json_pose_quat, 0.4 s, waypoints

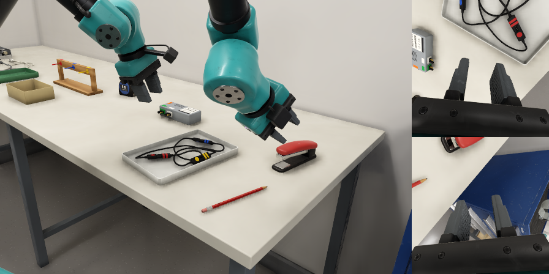R 558 -498 962, 67 -36 -65, 52 -40 76, 34. L 627 -142 964, 30 -17 -94, -94 13 -32, 34. Camera -87 -621 1214, 84 38 -40, 42 -91 2
{"right": {"position": [0.558, -0.498, 0.962], "rotation": [0.347, 0.802, 0.425, 0.236], "gripper": 0.034}, "left": {"position": [0.627, -0.142, 0.964], "rotation": [0.057, -0.637, 0.751, -0.165], "gripper": 0.034}}

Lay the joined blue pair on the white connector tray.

{"done": true}
